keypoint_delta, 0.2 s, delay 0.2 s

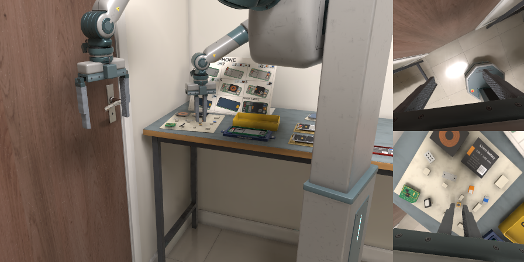R 17 499 1549, 0 100 0, 97 0 24, 21. L -261 316 992, 0 100 0, 63 0 77, 128. Base. Camera 534, 0 34 94, 100 0 0

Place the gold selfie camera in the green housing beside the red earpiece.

R499518501500501500501501499 L500500500 B500500500
